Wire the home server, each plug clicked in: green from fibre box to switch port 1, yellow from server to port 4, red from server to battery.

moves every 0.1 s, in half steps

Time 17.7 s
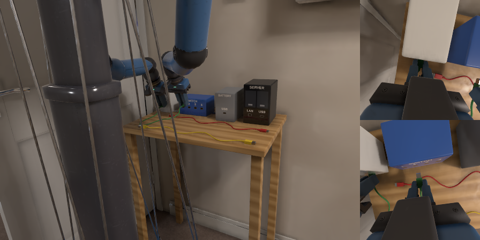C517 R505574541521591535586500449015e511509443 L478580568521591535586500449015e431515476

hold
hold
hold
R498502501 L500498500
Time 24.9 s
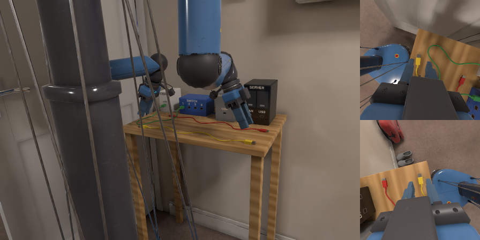C517 R558576458534591477443500418032e514514396 L460576515463591517541500591033e417515459

R502550504500510500500 L501550497500492500500
R502556504500510500500 L502556499500492500500
R501546502500506500500 L500546500500494500500
R501530502 L500530500
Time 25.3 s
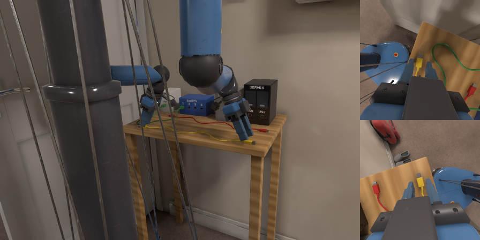C517 R558587459532591474438500422032e515515400 L460587515461591514535500594033e420515461

R499516498 L499514498
R499504498
L499500498
hold
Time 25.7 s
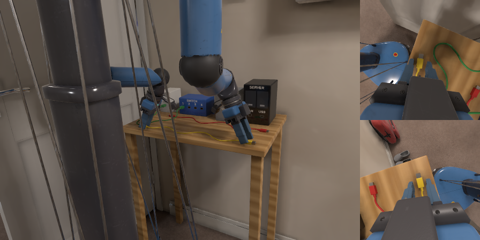C517 R558589458532591475438500422032e515515400 L460589515461591514535500594033e420515461

R500500500500502500467 L500500500500500500467
hold
hold
hold
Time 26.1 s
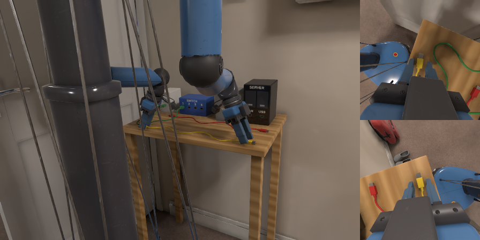C517 R558589459532591474437500422025e515515400 L460589515461591514535500594033e420515461

hold
hold
hold
hold
R502480504500492500500 L506480503500506500500
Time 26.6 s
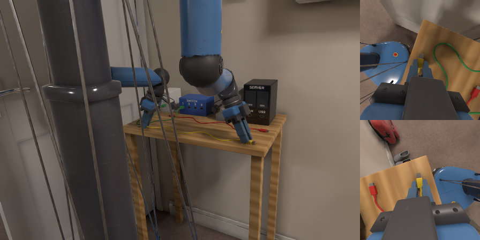C517 R558589459532591474437500422014e515515400 L460589515461591514535500594015e420515461

R507460510500484500500 L515460508500516500500
R513456520500468500500 L528456515500532500500
R518462529500452500500 L543462522500548500500
R520470535500446500500 L552470527500556500500
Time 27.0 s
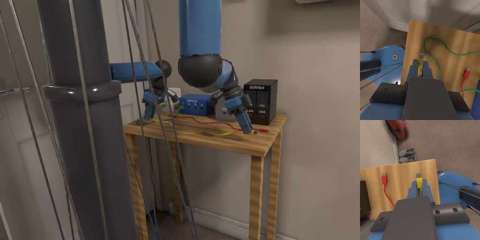C517 R561580463537591483458500409014e515515398 L466580518466591523556500583015e420515462

R521478536500444500500 L552478527500558500500
R521482536500444500500 L554482526500558500500
R519482535500444500500 L554482526500558500500
R519484535500442500500 L557484527501558497500
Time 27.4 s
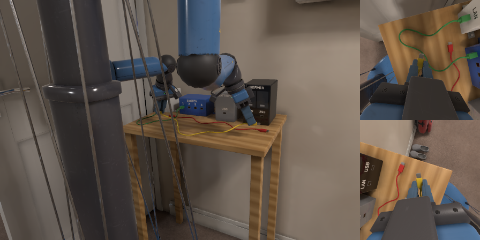C517 R565576471540592500500500400015e514515397 L478576524479591535587501550015e422515463

R519486537500442500500 L557486527501558497500
R519490540500444500500 L557490527500558500500
R520492542502444499500 L557492527500558500500
R519496540500442500500 L560496528500558500500
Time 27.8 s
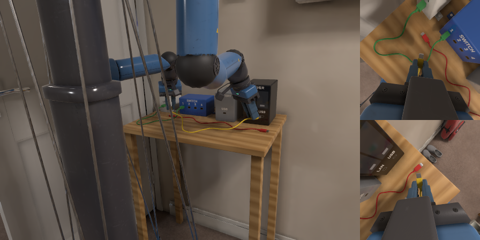C517 R570573480537591517543500410015e513515398 L491573530497591541600500507015e425516465

R519500540500442500500 L560498529500558500500
R517502541500444500500 L560500528500558500500
R518500538500446500500 L557500527502556499500
R515500533500454500500 L548502522502546499500
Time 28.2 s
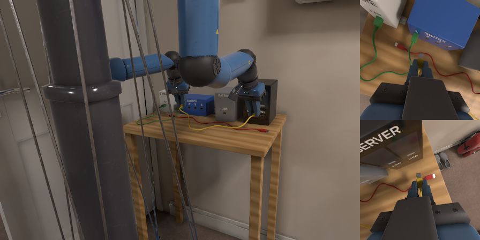C517 R574574489526592531577500436015e515515404 L504573537515591538593500464015e430516469

R510500524500466500500 L535502515500534500500
R506500511499482498500 L518498509499518498500
R501500502 L503498501499506498500
hold
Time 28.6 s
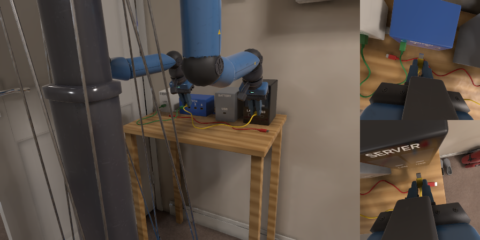C517 R575574492521592534586499449015e516516407 L509574539521591535586499449015e433515471

hold
hold
hold
hold
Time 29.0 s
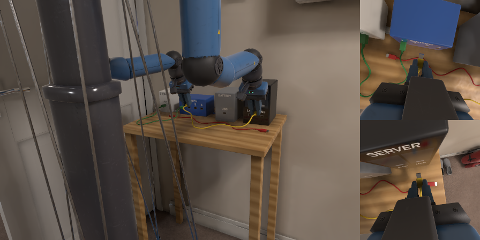C517 R575574492521592534586499449015e516516407 L509574539522591535586499449015e432515470

L499500498
hold
L499500498
hold
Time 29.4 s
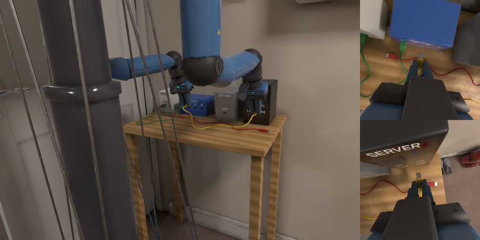C517 R575574492521592534586499449015e516516407 L509574539522591535586499449015e432515470

hold
R491508509
R481516519
R475522526503500501500
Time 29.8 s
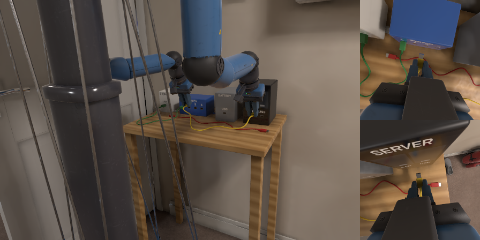C517 R572576495521591534586499449015e517516407 L509574539521591535586499449015e432515470

R474524532
R482520530
R492512524
R501504520
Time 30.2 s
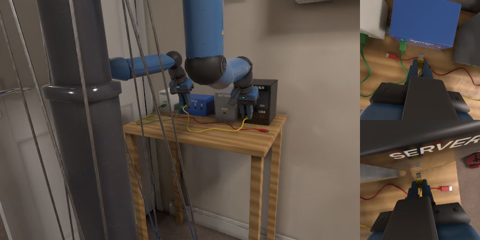C517 R569580501521591535586500449015e519516410 L509574539521591535586499449015e432515470

R507500514
R509500513
R509500513
R505500509
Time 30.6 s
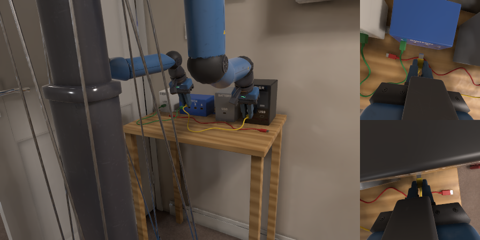C517 R570580503521591535586500449015e520516413 L509574539522591535586499449015e432515470

hold
hold
hold
R509500513
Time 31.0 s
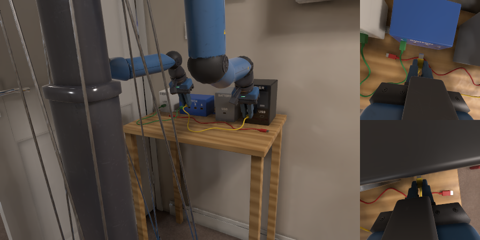C517 R571580504521591535586500449015e521516414 L509574539522591535586499449015e432515470

R514502522
R514502522
hold
hold
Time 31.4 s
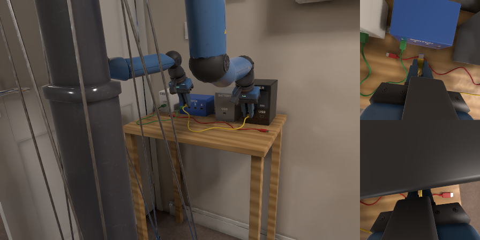C517 R571580505520592534586500449015e522515416 L508573538522591535586499449015e432515470

R502500504
R498500496
R497500495
hold
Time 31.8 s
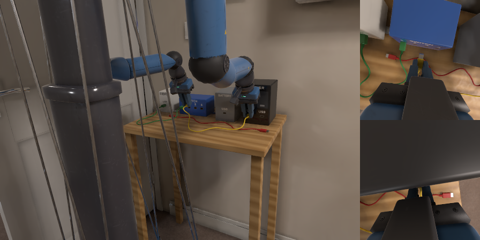C517 R571580505521591535586500449015e521516414 L509574539521591535586499449015e432515470

hold
R497498499500500500518
R498498501
R500498500
hold
